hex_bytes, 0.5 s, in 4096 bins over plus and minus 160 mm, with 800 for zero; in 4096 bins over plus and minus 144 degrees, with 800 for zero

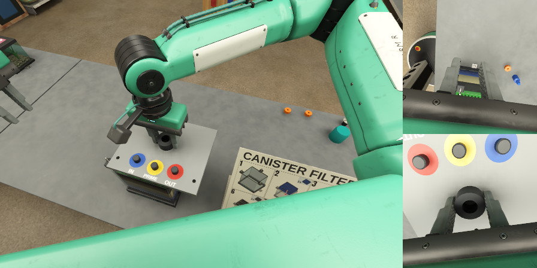R -85 390 244, 2 100 -1, -95 2 30, 42. L -403 318 273, 0 100 -1, 30 1 95, 28. Base. Camera 634, 0 83 56, 100 0 0

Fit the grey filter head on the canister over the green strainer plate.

7F5A4F907800800800B9A7FA8007FD800800800BE9800800800
